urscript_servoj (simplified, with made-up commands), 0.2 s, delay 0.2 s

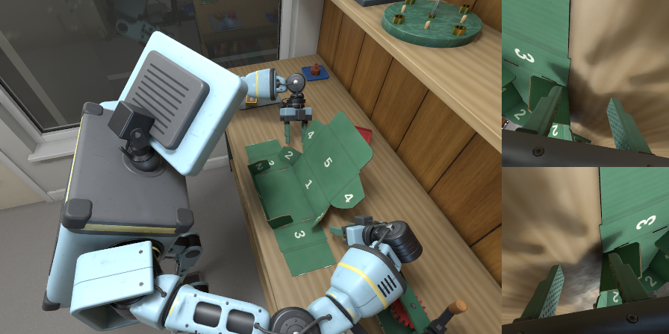R joints 117 34 -75 60 -61 89 -59, 627 -181 54, -17 62 -77, -98 0 22, 55. L joints 117 36 -76 60 -60 90 -60, 626 203 53, -17 -62 -76, 97 1 -23, 55. Torso joints 298. Base. Camera 294 -489 816, 14 62 -77, 97 -26 -4
right: servoj([2.0435, 0.5921, -1.3174, 1.0537, -1.0629, 1.5476, -1.0283])
right: rq_move(127)
left: servoj([2.0423, 0.6229, -1.3178, 1.0411, -1.0544, 1.5732, -1.0499])
left: rq_move(127)
set_torso([0.298])
set_base([0.000, 0.000, 0.0000])

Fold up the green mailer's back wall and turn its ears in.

right: servoj([2.0464, 0.5486, -1.3273, 0.9862, -1.0312, 1.6177, -0.9971])
left: servoj([2.0358, 0.5967, -1.3221, 0.9992, -1.0193, 1.6234, -1.0074])
set_base([0.000, 0.000, -0.0001])
